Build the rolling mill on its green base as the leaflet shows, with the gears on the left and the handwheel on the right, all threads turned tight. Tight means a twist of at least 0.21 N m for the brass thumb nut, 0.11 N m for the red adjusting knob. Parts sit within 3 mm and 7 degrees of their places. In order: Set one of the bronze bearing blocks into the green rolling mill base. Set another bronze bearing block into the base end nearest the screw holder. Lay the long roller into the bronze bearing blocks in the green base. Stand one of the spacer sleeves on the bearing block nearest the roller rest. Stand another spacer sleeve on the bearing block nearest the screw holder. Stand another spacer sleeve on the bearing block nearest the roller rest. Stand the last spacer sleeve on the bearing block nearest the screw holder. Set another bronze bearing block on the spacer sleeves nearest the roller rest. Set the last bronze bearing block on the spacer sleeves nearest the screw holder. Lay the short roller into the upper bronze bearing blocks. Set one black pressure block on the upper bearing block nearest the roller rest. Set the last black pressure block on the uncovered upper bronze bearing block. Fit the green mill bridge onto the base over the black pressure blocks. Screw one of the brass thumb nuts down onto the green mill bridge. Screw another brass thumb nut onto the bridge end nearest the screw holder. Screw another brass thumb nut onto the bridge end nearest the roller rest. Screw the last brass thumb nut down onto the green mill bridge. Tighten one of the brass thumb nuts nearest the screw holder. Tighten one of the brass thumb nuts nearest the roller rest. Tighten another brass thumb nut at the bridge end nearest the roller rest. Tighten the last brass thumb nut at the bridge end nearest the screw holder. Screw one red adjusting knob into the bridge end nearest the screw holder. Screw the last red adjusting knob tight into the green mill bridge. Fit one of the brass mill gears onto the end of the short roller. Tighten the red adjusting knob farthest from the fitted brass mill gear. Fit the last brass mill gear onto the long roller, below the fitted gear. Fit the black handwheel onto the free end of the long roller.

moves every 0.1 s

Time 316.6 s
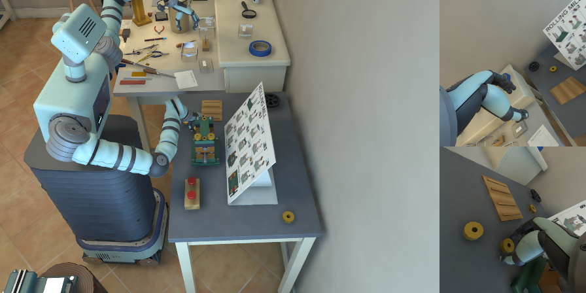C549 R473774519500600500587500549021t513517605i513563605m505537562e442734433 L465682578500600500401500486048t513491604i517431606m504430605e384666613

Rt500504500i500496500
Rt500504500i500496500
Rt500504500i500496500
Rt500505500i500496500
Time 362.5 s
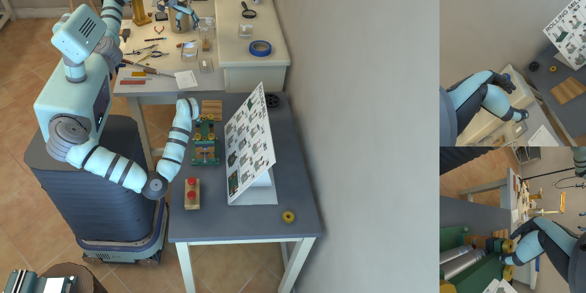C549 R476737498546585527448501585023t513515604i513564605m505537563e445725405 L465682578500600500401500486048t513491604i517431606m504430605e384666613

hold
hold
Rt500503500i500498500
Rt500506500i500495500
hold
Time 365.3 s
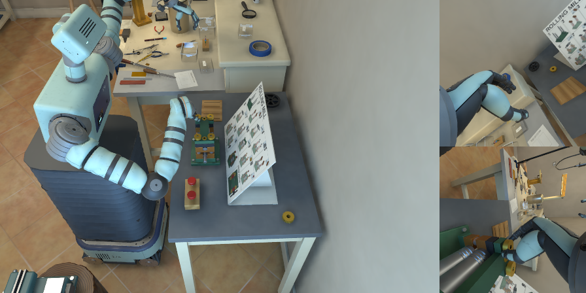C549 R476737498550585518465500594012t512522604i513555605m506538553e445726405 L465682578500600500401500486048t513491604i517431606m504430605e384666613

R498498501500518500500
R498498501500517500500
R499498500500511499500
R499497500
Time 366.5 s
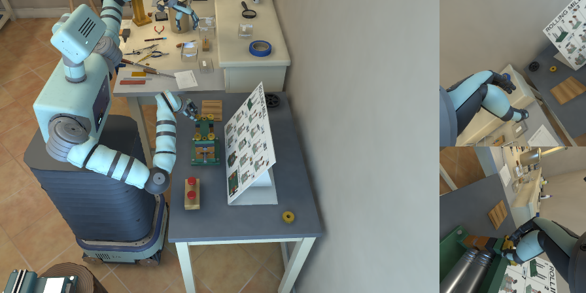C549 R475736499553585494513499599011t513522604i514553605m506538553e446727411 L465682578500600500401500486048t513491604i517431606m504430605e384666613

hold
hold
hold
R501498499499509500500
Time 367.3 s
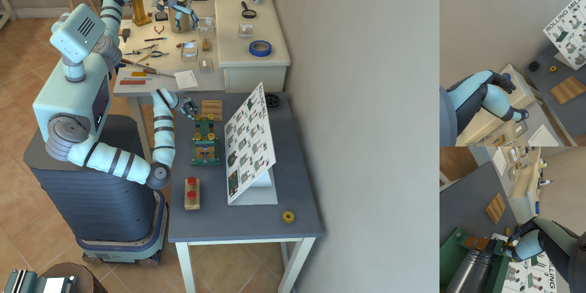C549 R474736499551585485528500596004t519528603i515551605m506538553e447726415 L464682578500600500401500486048t513491604i517431606m504430605e384666613

hold
R500499498500500500500
hold
R501499498
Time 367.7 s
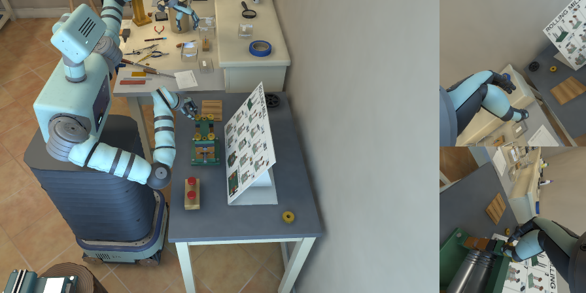C549 R474736499550585485528500596004t519528603i514551605m506538553e447726416 L465682578500600500401500486048t513491604i517431606m504430605e385666613

hold
R499498499500500500500
hold
hold
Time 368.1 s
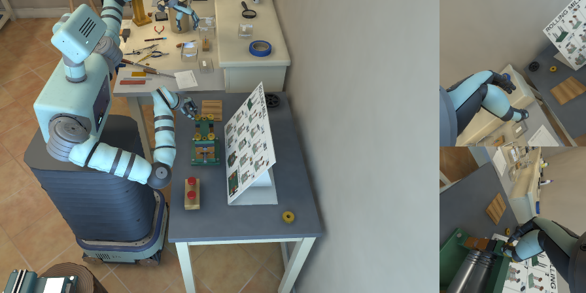C549 R474736500550585485529500596004t519528603i514551605m506538553e447726416 L465682578500600500401500486048t513491604i517431606m504430605e385666613

hold
R499498499
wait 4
Rt499528486i505472484
Rt497515494i502485493m500500502
Rt495495501i500504500m500499506
R499498499t494487502i499512501m500499508
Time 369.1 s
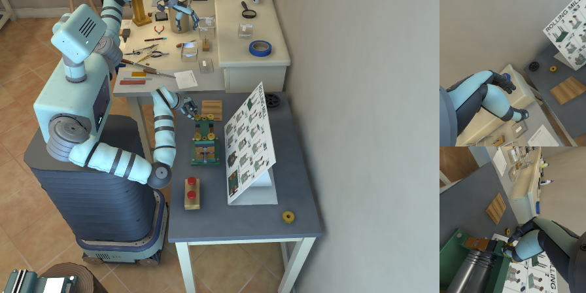C549 R474736500550585485528500596004t518528603i514551604m506537554e447726416 L465682578500600500401500486048t513491604i517431606m504430605e384666613

Rt494485501i499514501
Rt494486500m499500504
Rt499495500i500503500
Rt501500500
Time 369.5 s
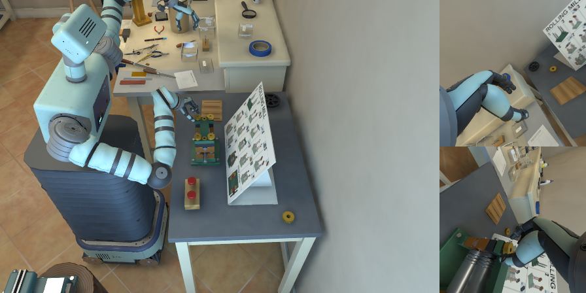C549 R474736500550585485529500596025t512513604i513565605m505536562e447726416 L465682578500600500401500486048t513491604i517431606m504430605e384666613

Rt501502500
hold
hold
R504500495500483499500
R508501491499466499500
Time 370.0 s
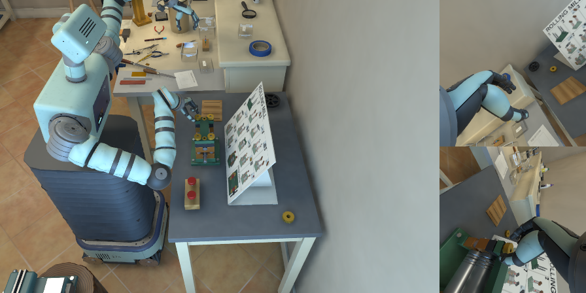C549 R475737499552585490518500598023t513515604i513564605m505536562e447726413 L465682578500600500401500486048t513491604i517431606m504430605e384666613

R508500489500460499500e495497470
R506499492501462500500e496498480
R503498496501477500500
R500498499501492499500
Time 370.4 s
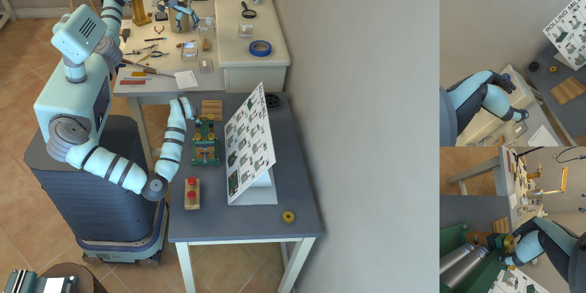C549 R478737497551584517468500595023t513515604i513564605m505536562e445724404 L465682577500600500401500486048t513491604i517431606m504430605e384666613

hold
R499498499500500500500
R499498498
hold
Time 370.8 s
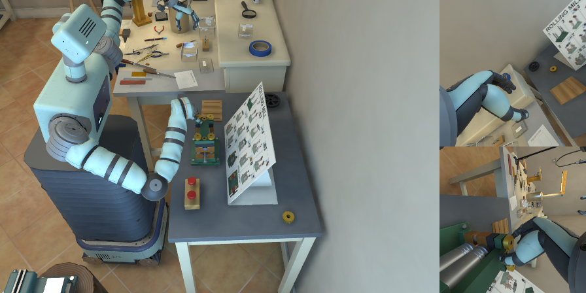C549 R478737497551584518467500594023t513515604i513564605m505536562e445725404 L465682578500600500401500486048t513491604i517431606m504430605e384666613

R496498500500500501500
R493498501499500501500
hold
hold
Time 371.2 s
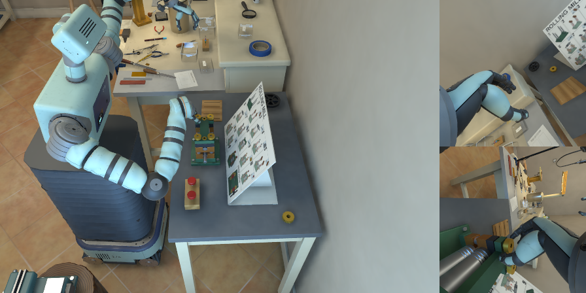C549 R476737498550585517467501594023t513515604i513564605m505536562e446724404 L465682578500600500401500486048t513491604i517431606m504430605e384666613

hold
Rt500502500i500498500
Rt500505500i500495500
hold
Rt500504500i500495500
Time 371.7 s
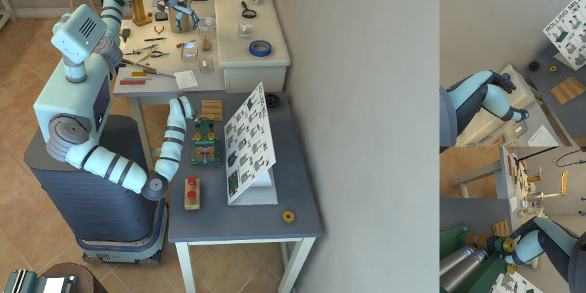C549 R476737498550585517467501594017t513519604i513560605m505536562e446724404 L465682578500600500401500486048t513491604i517431606m504430605e384666613

Rt500504500i500495500
Ri500501500
Rt500504500i500501500
Rt500504500
Rt500504500
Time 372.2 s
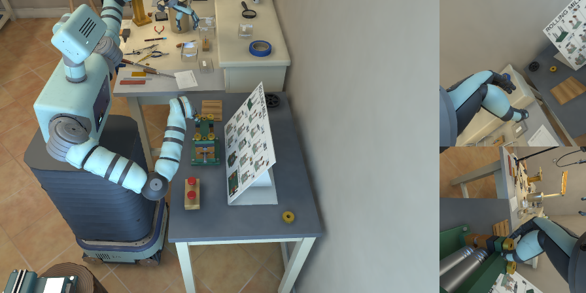C549 R476737498550585517467500594013t513523605i513561606m505536562e446724404 L465682578500600500401500486048t513491604i517431606m504430605e384666613

Rt501512496i501486496m500500499
Rt503526489i504472489m501500497
Rt504535481i506463481
Ri506465482m500500497
Rt504535482i506465482m500500497
R498498500t504534482
Rm500500497
hold
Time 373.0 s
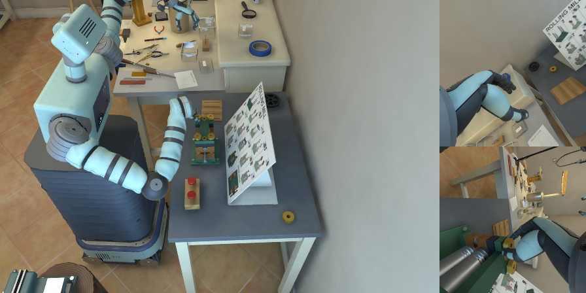C549 R476737498550585517467500594010t513525604i513558605m505537557e446724404 L465682578500600500401500486048t513491604i517431606m504430605e384666613

R498498500500501500500
R498498500500508500500m500500498
R498498501500515500500
R498498502500518500500
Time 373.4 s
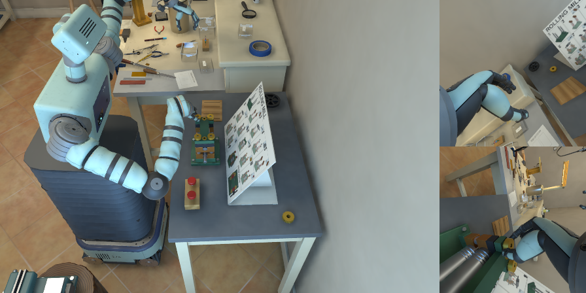C549 R476737498552585511479501598010t512525604i514557605m505537554e446724405 L465682578500600500401500486048t513491604i517431606m504430605e384666613

R498498502501518500500m500501499
R499498501500518500500t507536481i505467483m500501499
R499498501500518500500
R499498500500512499500
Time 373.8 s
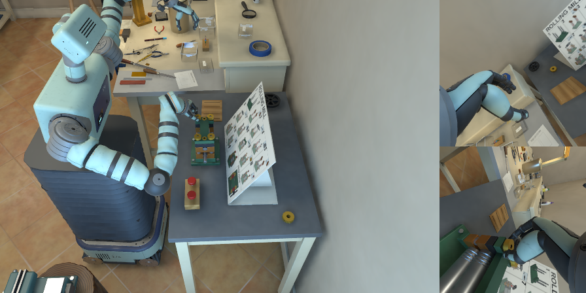C549 R476737498552585497506500600011t508523604i514555604m505538553e447724408 L465682578500600500401500486048t513491604i517431606m504430605e384666613

R500497499t511537481i504469485
hold
hold
R499498499500509500500t512538480e501502509
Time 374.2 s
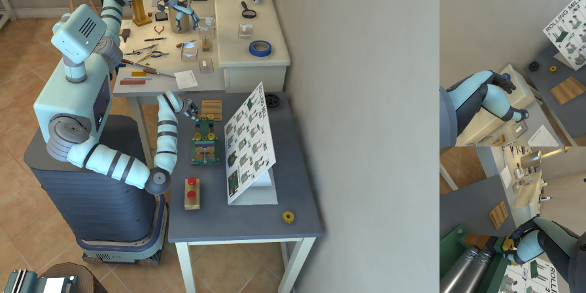C549 R476737498552585496509500600011t509523604i515555604m505538553e447724409 L465682578500600500401500486048t513491604i517431606m504430605e384666613

R499498500500515500500
R500498500499511500500
hold
hold
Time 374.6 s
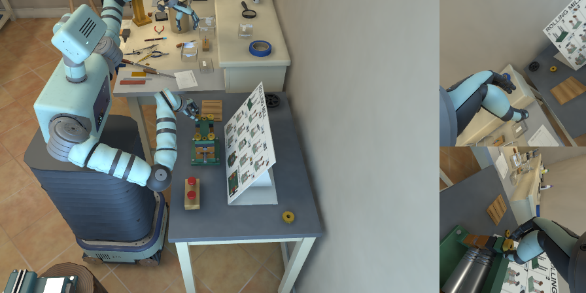C549 R476737499551585489522500597011t508523604i515555604m505538553e448724412 L465682578500600500401500486048t513491604i517431606m504430605e384666613

R499498499500509499500
R499498500500516499500t514538480i504469485
R500498500499512500500
Rt511539479
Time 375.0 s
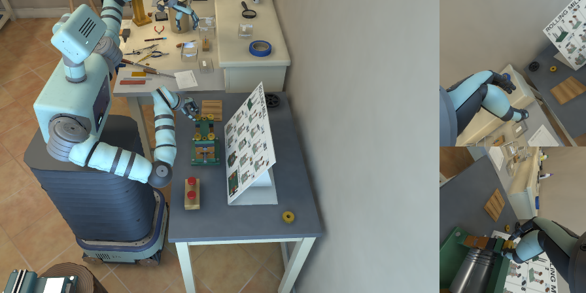C549 R475737499549585482536500593006t520528603i514554604m505538553e448724416 L464682578500600500401500486048t513491604i517431606m504430605e384666613

Rt501532482
Rt494511495i506470483
Rt495502501
Rt495502501
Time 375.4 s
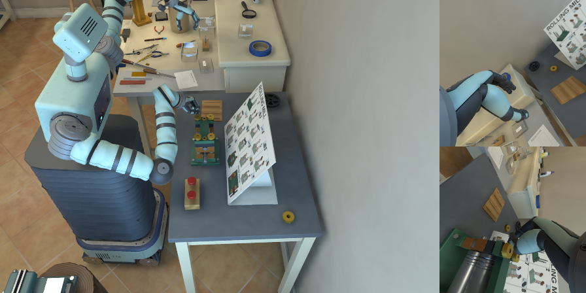C549 R476737501548585481536500593000t522554591i514547602m505538553e448724417 L465683579500600500401500486048t513491604i517431606m504430605e385666613

Rt495503499
R499498497500500500500i506472483
hold
hold
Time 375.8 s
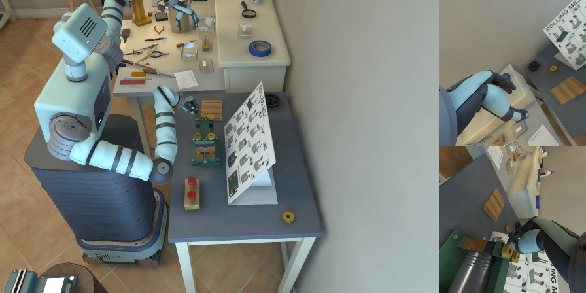C549 R476737501548585481537500593000t522554592i514546603m505538553e448724418 L465682578500600500401500486048t513491604i517431606m504430605e385666613

hold
Rt495502499i506474483
Rt496500500i504478486
Rt494486507i501493495m500499504
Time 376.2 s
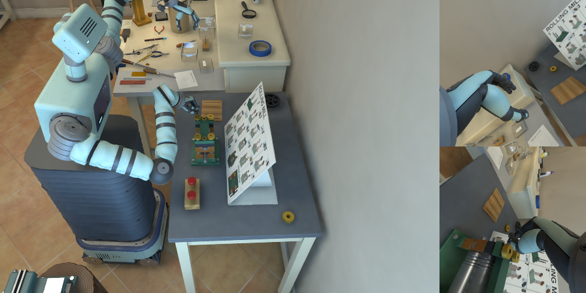C549 R476737501548585481537500593000t522554592i514546602m505538553e448724418 L465682578500600500401500486048t513491604i517431606m504430605e385666613

Rt491467512i498512501m500499508
Rt491461513i497519502m500500506
Rt492465510i498519502m500500503
Rt491463507i499511501m500500502
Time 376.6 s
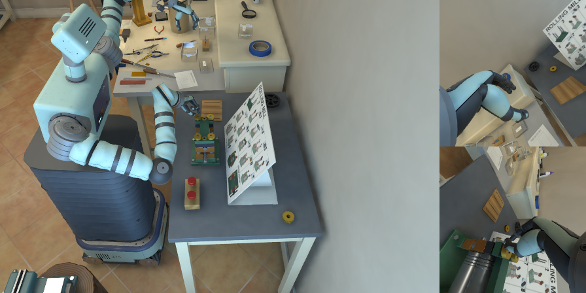C549 R475736501549585481537500593000t521541599i512563604m506537560e449724418 L465682578500600500401500486048t513491604i517431606m504430605e385666613

R502501494t489459505i500503500m500500503
Rt488455504i500499500
Rt486463499i501498500
Rt496496500
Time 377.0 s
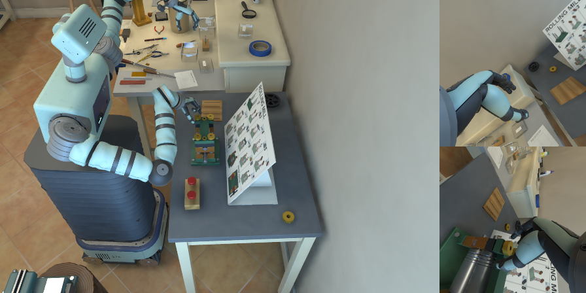C549 R476737499548585481537500593036t512503605i512566604m506537562e448724417 L465682577500600500401500486048t513491604i517431606m504430605e385666613

Rt502513501i501499501
Rt503518502i500499501
hold
Rt501506499i500499500
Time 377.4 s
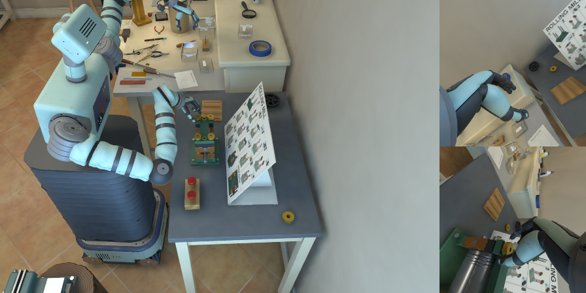C549 R476737500549585481537500593028t512511605i512565605m505537563e448724418 L465682578500600500401500486048t513491604i517431606m504430605e384666613

hold
hold
R499499499
hold
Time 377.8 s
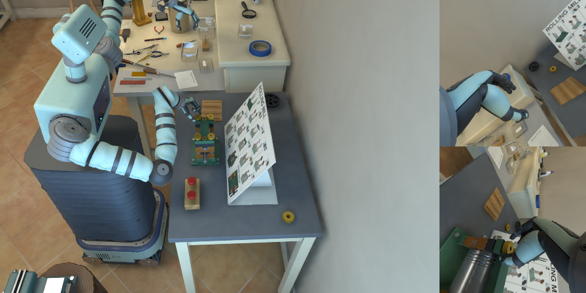C549 R476737500549585481537500593023t513515604i513564605m505537563e448724418 L465682577500600500401500486048t513491604i517431606m504430605e384666613

hold
hold
R500498493500487499500
R501498488500473499500
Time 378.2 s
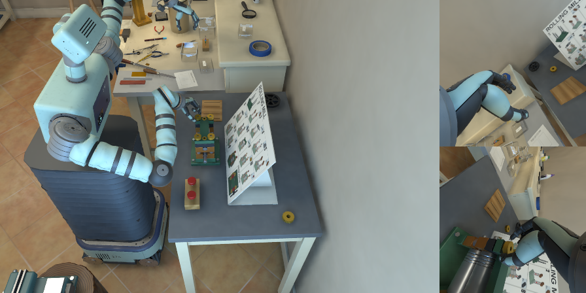C549 R476737499550585485529500596023t513515604i513564605m505537563e448724415 L465682578500600500401500486048t513491604i517431606m504430605e384666613

R501498488500468499500
R500498491501469499500
R500497496501481500500i500499500
R500498499
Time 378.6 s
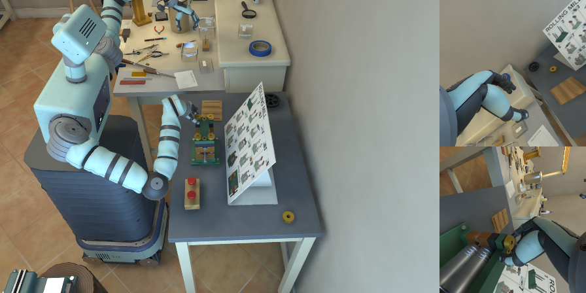C549 R477737496553584506489500599024t513515604i512566605m505537563e446723404 L465682577500600500401500486048t513491604i517431606m504430605e384666613

hold
Ri500497500
hold
R498499501
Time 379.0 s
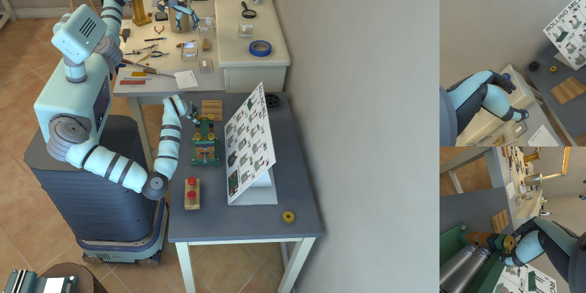C549 R477737497553585507488500599024t513515604i512565605m505537563e446723403 L465682578500600500401500486048t513491604i517431606m504430605e384666613

R497500503500499501500i501497500
R497499502
Ri501500500
Ri500501500
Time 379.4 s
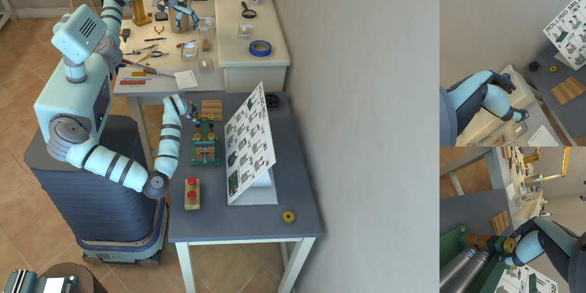C549 R476737498552585507487500599022t513515604i513562605m506537563e447723404 L465682578500600500401500486048t513491604i517431606m504430605e384666613

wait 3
R499499500
R499499501
hold
hold
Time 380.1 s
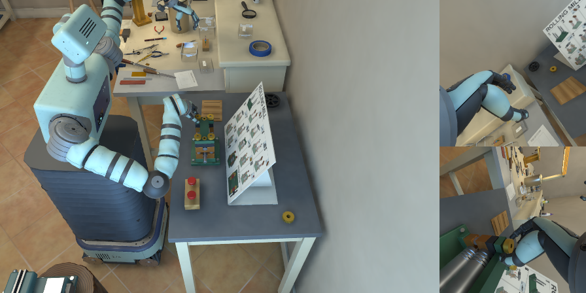C549 R476737498552585507487500599023t513515604i513563605m506537563e447723405 L465682578500600500401500486048t513491604i517431606m504430605e384666613

hold
Rt500505500i499495500
R499498499
Ri500495500
Rt500503500i500494500
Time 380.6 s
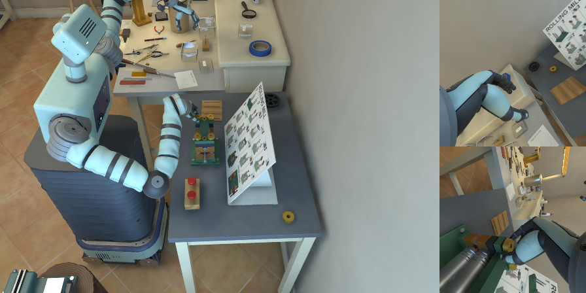C549 R476737498552585507487500599017t513519604i512559606m506537563e447723405 L465682578500600500401500486048t513491604i517431606m504430605e384666613

Rt500503501i500498500
Rt500503500
Rt500504500i500500499
Rt501507498i502489497m500500499
Rt502521493i504475491m500500497
Rt504533485i507464482
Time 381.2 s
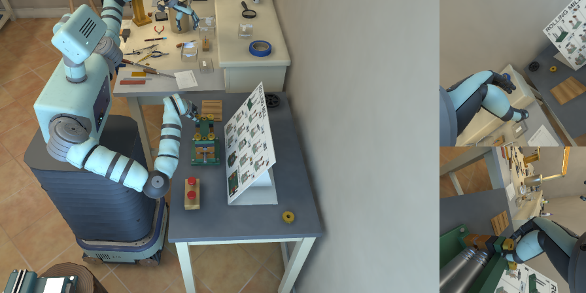C549 R476737498552585507487500599012t513523604i512556605m506537561e447723405 L465682578500600500401500486048t513491604i517431606m504430605e384666613

Rt504536482i508462479m500500497
Ri508463480m500500497
hold
Rm500500497
Ri508463479
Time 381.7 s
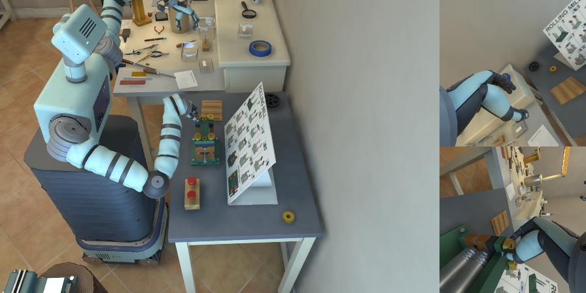C549 R476737498552585507487500599011t513524604i512556605m506537557e447723405 L465682578500600500401500486048t513491604i517431606m504430605e384666613

R499498499500504499500
R499498500500511499500m500500498
R499498500500515500500
R499498500500517500500e502503512
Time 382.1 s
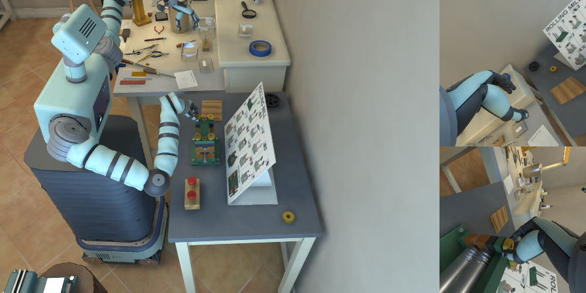C549 R476737498553585500501500600011t511523604i513556605m506537555e447723407 L465682578500600500401500486048t513491604i517431606m504430605e384666613

R499498500500517500500m500501498
R500498500500517500500
R500497499500513499500t510536482i507464480
R500497498499507499500
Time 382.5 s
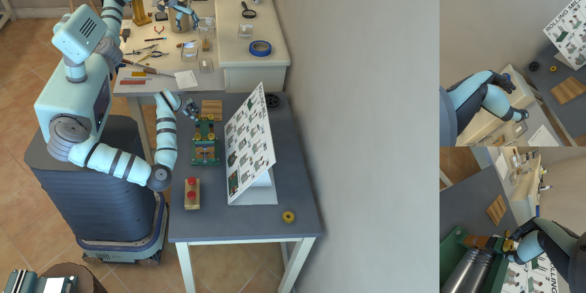C549 R476737499551585489523499597012t508522604i514555605m506538553e448724412 L465682578500600500401500486048t513491604i517431606m504430605e384666613

hold
hold
R500498498500508500500
R500498499499514500500t512537481i506466481
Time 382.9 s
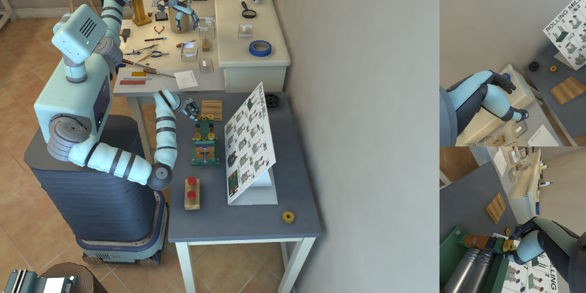C549 R476737499551585487526499596012t508522604i514555605m506538553e448723414 L465682578500600500401500486048t513491604i517431606m504430605e385666613

R500497498499510499500
hold
hold
hold
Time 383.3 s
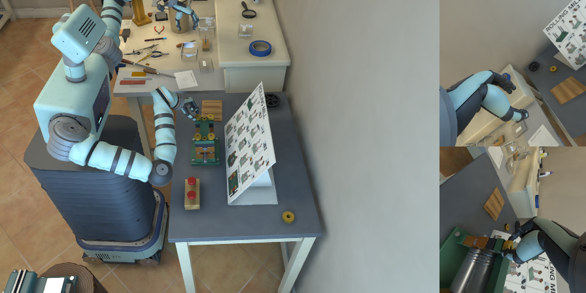C549 R475737499550585481537499593011t513523604i514554605m506538553e449723416 L465682578500600500401500486048t513491604i517431606m504430605e385666613

R503499497499509500500
R503499498499515500500
R503498497500510499500
R505498495500504499500t497527486i506467481
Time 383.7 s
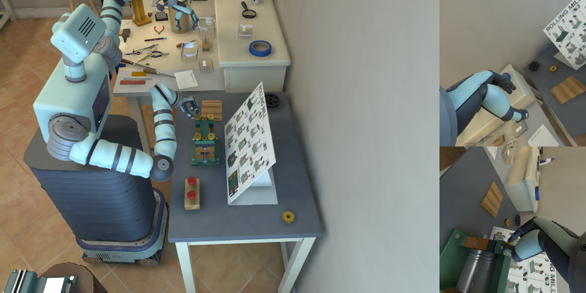C549 R475737500546585475548500588002t521530602i514552604m506538553e449723420 L464682578500600500401500486048t513491604i517431606m504430605e385666613

hold
hold
R500499498500500500500
hold
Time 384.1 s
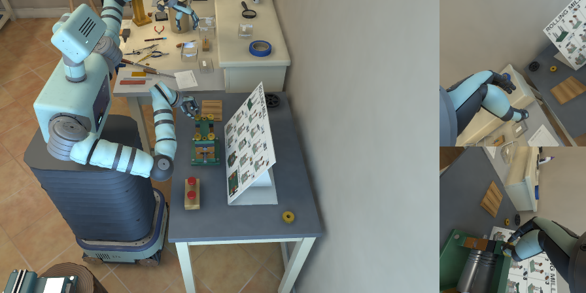C549 R475737500546585475549500587000t521531602i514550604m506538553e449723421 L465682578500600500401500486048t513491604i517431606m504430605e385666613

hold
hold
Rt497513493i507468481
R498498493i507469481
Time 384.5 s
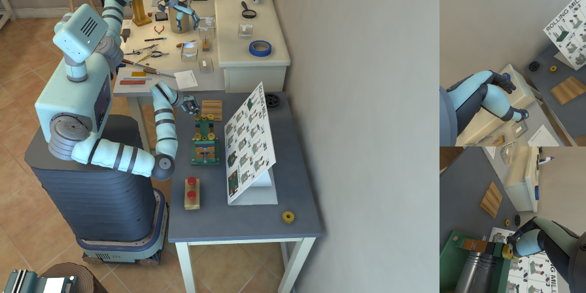C549 R475737501546585475548500587000t521547595i514547603m506538553e449723421 L465683578500600500401500486048t513491604i517431606m504430605e385666613

Ri507468480
Rt497512492i508467478
Rt497510493i507468480
Rt495498500i503481491m500499502
Rt493478506i500503500m500499504
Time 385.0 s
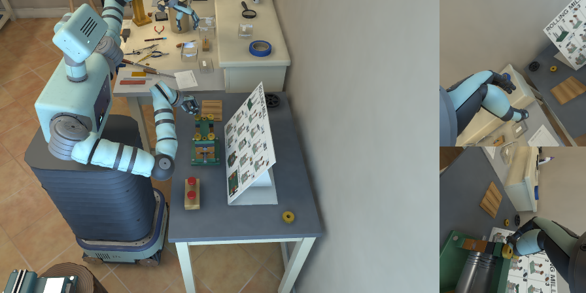C549 R475736501546585475549499587000t522546597i515547605m506537554e449723421 L465682578500600500401500486048t513491604i517431606m504430605e385666613

Rt492467507i498517502m499499508
Rt492470506i497517501m499500508
Rt490469506i498515500m500499504
Rt489475504i499505500m500500502
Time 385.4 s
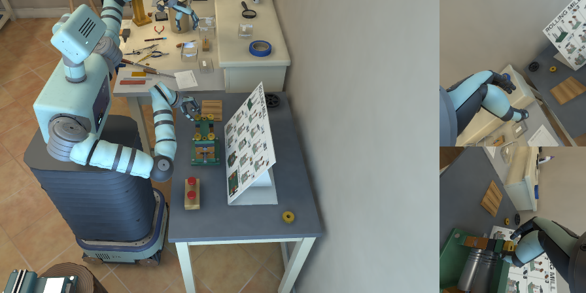C549 R475737499546585475549500587023t513515603i512566606m505536561e449723421 L465682577500600500401500486048t513491604i517431606m504430605e385666613

Rt496492501i500500499m500500501
Rt500502501i500498500
Rt502506500
hold
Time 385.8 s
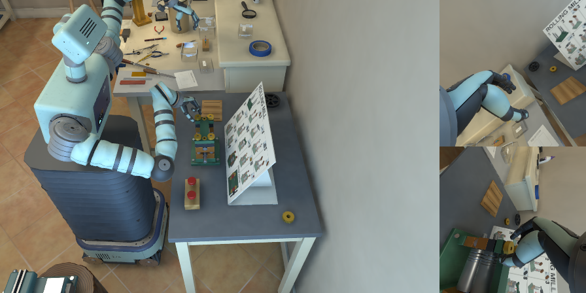C549 R475737500546585474549500587025t512513604i512565606m505536562e449723421 L465682578500600500401500486048t513491604i517431606m504430605e384666613

Ri501499500
hold
hold
R501483495499499499500
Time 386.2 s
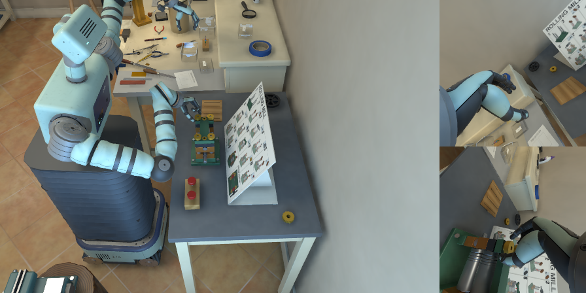C549 R475737499546585475549500587023t513515604i513564606m505536562e449723421 L465682577500600500401500486048t513491604i517431606m504430605e384666613

R503469488499496498500
R503475469499485497500
R503488451498474497500
R503495446499473500500
